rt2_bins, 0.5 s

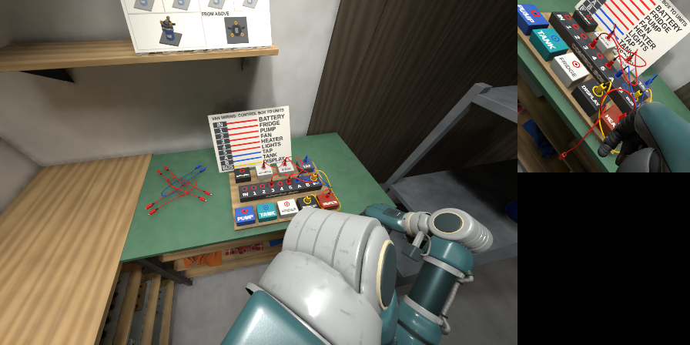R -46 -446 983, 0 0 -100, 92 -39 0, 13, tips 15 27 124, 15 67 125, 7 43 74, -10 40 66, -21 39 60. Base. Head -54 49. Camera 95 -63 1521, 39 -53 -76, -80 -59 0

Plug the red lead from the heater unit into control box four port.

0 129 128 128 128 128 128 220 128 128 128 128 128 128 128 128 128 128 128 128 128 128 128 151 169 117 128 128
